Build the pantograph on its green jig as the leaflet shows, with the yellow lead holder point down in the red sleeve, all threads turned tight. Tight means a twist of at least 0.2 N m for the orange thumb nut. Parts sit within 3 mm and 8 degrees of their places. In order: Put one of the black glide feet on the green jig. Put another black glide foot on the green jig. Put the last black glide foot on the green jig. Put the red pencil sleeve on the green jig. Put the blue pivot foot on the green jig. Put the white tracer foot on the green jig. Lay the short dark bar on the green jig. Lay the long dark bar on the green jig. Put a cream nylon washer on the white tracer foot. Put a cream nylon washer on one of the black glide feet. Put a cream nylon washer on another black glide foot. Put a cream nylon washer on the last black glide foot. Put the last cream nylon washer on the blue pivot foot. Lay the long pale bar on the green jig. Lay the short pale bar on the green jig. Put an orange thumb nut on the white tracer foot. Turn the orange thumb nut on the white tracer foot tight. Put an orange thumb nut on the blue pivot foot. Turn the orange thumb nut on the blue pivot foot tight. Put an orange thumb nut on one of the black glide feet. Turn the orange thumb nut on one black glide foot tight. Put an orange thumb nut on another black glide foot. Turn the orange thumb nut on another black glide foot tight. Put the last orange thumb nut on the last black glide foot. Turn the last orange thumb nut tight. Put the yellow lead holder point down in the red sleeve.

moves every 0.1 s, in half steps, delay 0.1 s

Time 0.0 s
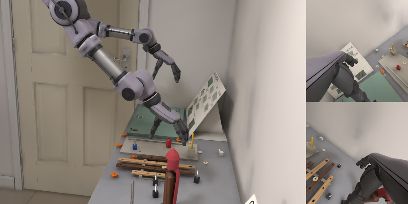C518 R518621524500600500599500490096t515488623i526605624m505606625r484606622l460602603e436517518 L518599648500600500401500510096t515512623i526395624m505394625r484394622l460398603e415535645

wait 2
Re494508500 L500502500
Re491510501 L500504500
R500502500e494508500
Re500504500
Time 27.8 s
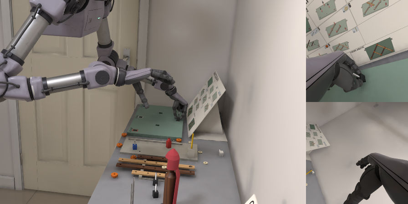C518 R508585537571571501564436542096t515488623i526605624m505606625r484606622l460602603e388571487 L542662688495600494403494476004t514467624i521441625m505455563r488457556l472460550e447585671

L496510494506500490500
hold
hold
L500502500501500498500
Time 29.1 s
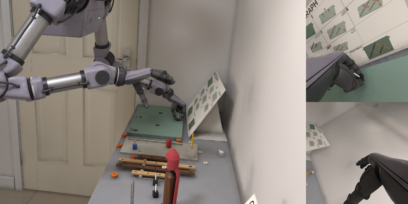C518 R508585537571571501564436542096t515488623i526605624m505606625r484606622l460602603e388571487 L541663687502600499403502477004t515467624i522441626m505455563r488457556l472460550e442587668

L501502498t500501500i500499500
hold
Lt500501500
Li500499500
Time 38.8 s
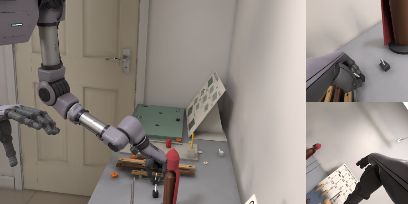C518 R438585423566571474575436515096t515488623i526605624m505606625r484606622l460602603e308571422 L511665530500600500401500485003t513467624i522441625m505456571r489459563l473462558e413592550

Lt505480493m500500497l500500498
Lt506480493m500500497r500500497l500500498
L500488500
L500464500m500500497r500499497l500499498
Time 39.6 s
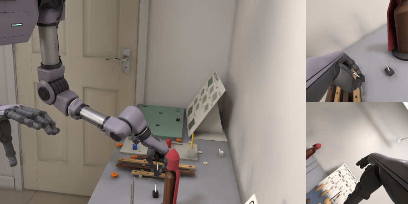C518 R438585423566571474575436515096t515488623i526605624m505606625r484606622l460602603e308571422 L513653532500600500401500486003t513467624i521441625m505456565r488458557l473462553e412591554

L546452562499512497500t506480493m500499499r500499499l500499499
L545472559501512498500
L538488550500510500500
L529502540498506499500
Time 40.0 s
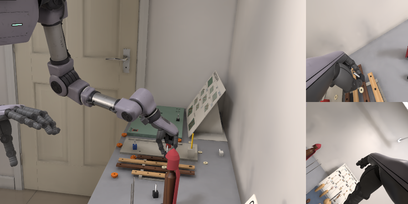C518 R438585423566571474575436515096t515488623i526605624m505606625r484606622l460602603e308571422 L522642544501600499400501494004t513467624i522441625m505455563r488458556l472461552e420587570

L518508525499504497500
hold
hold
hold
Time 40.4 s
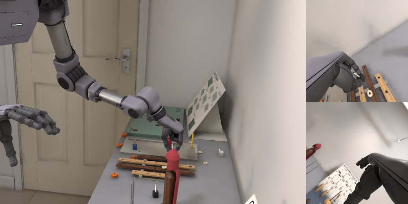C518 R438585423566571474575436515096t515488623i526605624m505606625r484606622l460602603e308571422 L526643549502600499400502498004t513467624i522441625m505455563r488457555l472460552e423585575

Lt507480493l500499499
B500503502
B499510506
B498520512
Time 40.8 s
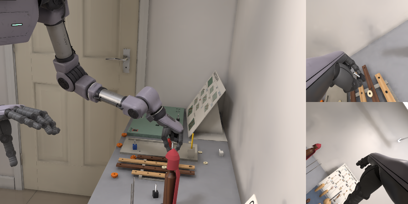C518 R438585423566571474575436515096t515488623i526605624m505606625r484606622l460602603e308571422 L526643550502600499400502498004t515467624i522441625m505455563r488457555l472460551e423585576

B496531518
B494541524
B493550529
B492557534
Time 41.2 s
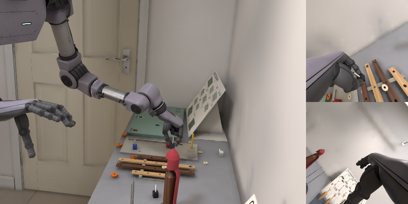C518 R446585437567571477574436519096t515488623i526605624m505606625r484606622l460602603e316571430 L527643568502600499400502493004t516467624i522441625m505455563r488457555l472460551e423585589

B491562537
B491565539
B490568541
B490569542
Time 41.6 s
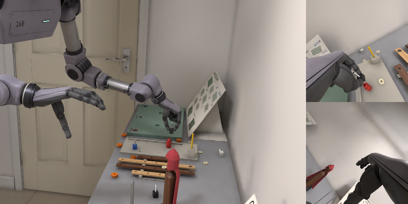C518 R460585469569571484572436526096t515488623i526605624m505606625r484606622l460602603e331571448 L527643608502600499402502482004t516467624i522441625m505455563r488457555l472460551e422585618

B490568541
B490566539
B491561537
Lt503479493 B492553532
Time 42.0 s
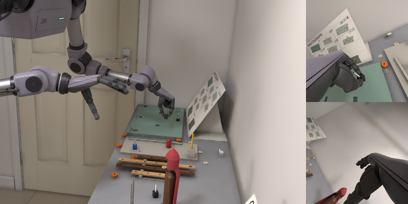C518 R472585507570571493568436535096t515488623i526605624m505606625r484606622l460602603e347571471 L522643653503600499404502470004t516467624i522441625m505455563r488457555l472460551e416585650

B494545528
B495537522
B497528517
B498517510
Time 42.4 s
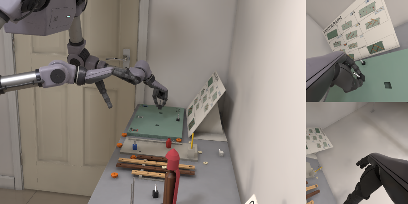C518 R477585534571571499565436540096t515488623i526605624m505606625r484606622l460602603e355571488 L515643684503600500407502463004t514467624i522441626m505455563r488457555l472460551e409585672

B499506504
hold
hold
hold
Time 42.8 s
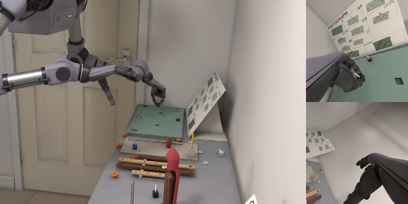C518 R478585540571571500564436542096t515488623i526605624m505606625r484606622l460602603e357571491 L512643690503600499408502461004t514467624i522441626m505455563r488457555l472460551e408585676

hold
hold
L501498503
L505492524500504500500
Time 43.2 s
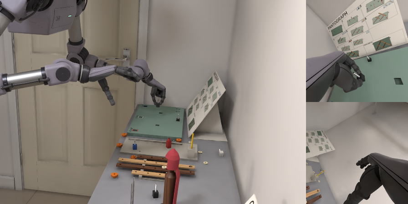C518 R478585540571571500564436541096t515488623i526605624m505606625r484606622l460602603e357571491 L513643690503600500408502461004t514467624i522441626m505455563r488457555l472460551e408585676

L510490549500508500500
L520500579501514498500
L524516594499516497500
L523534583499512497500
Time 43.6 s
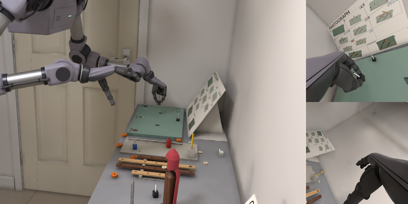C518 R478585540571571500564436541096t515488623i526605624m505606625r484606622l460602603e357571491 L515643700503600500406502466004t514467624i522441626m505455563r488457555l472460551e410581684

L517546563500508496500
L509550532501504498500
L502546512t506480492i498522490
L500530500
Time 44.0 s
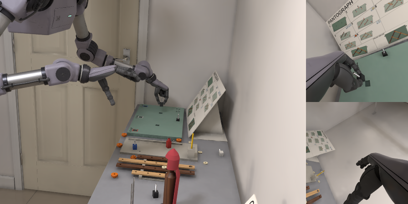C518 R478585540571571500564436541096t515488623i526605624m505606625r484606622l460602603e357571491 L518651713504600499404504473004t514467624i522441626m505455563r488457555l472460551e418578687

hold
L500500500
hold
hold
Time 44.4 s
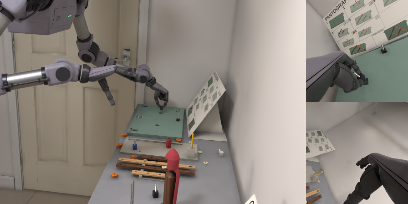C518 R478585540571571500564436541096t515488623i526605624m505606625r484606622l460602603e357571491 L518655713504600499404504473004t515467624i522441625m505455563r488457555l472460551e420579685

hold
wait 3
L503512503491508511500
L506522507483512521500
L511520509482514523500
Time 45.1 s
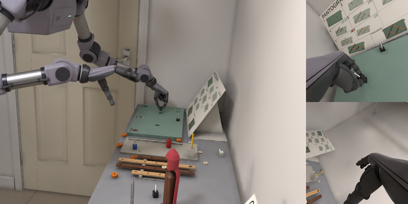C518 R478585540571571500564436542096t515488623i526605624m505606625r484606622l460602603e357571491 L518657714499600495403498476004t516467624i522441625m505455563r488457555l472460551e422579685

L507518505485512520500t504480493
L502514501490506513500
L500508500
L499504502
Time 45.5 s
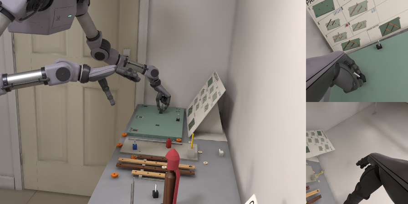C518 R478585540571571500564436541096t515488623i526605624m505606625r484606622l460602603e357571491 L519660714487598486403484483004t515467624i522441625m505455563r488457555l472460551e435576685

L501504503500500500500
hold
L506500502
L503500503
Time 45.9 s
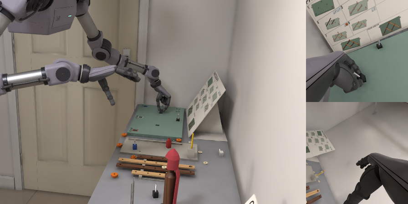C518 R478585540571571500564436541096t515488623i526605624m505606625r484606622l460602603e357571491 L520661715487598486403484483004t515467624i522441625m505455563r488457555l472460551e436575685

L503500503501500498500
L500502500507500492500
L497504497513500484500
L492506493517500479500
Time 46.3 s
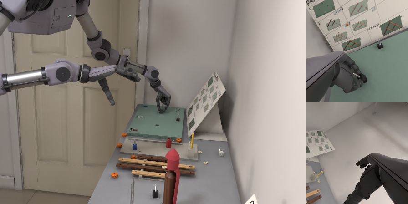C518 R478585540571571500564436541096t515488623i526605624m505606625r484606622l460602603e357571491 L520661715490599489402488483005t515468624i521442625m505455563r488457555l472460551e436576685

L491508494517500479500
L493510495513500484500
L495510496507500488500
hold
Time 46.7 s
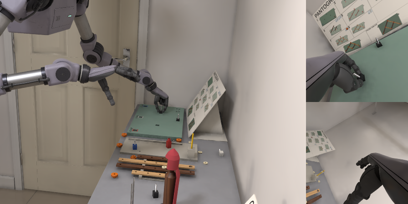C518 R478585540571571500564436541096t515488623i526605624m505606625r484606622l460602603e357571491 L519663714503600499402502482005t515468624i521442625m505455563r488457555l472460551e426580683

L498502499
hold
hold
Lt502489497i499510496
Lt501500500i500501500
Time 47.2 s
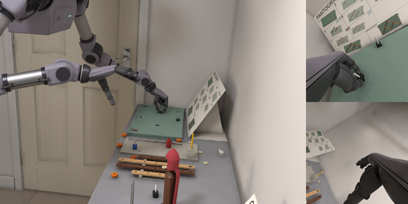C518 R478585540571571500564436541096t515488623i526605624m505606625r484606622l460602603e357571491 L519663714504600500402504482005t515468624i521442625m505455563r488457555l472460551e425580683

Lt500501500i500499500
hold
Lt500501500i500500499
Lt500502500
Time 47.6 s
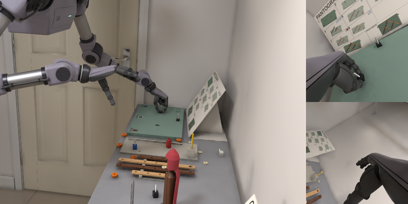C518 R478585540571571500564436541096t515488623i526605624m505606625r484606622l460602603e357571491 L519663714504600500402504482007t515469624i522439626m505455563r488457555l472460551e425580683

Lt500506500i500496500m500500501r500500501
Lt500509500i501492500m500501505r500502505l500501504
Lt501510500m500500506r500503506
Lt500508501i500496500m500500506r500502507l500501504
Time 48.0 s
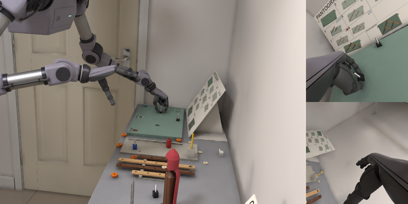C518 R478585540571571500564436541096t515488623i526605624m505606625r484606622l460602603e357571491 L519663714504600500402504482014t515474624i522434625m505456566r488459558l472460553e425580683

Lt500506501m500500506r500501506l500501504
Lm500501505r500500504l500501504
Lt500503501l500501504
Lm500500502r500500501l500501502
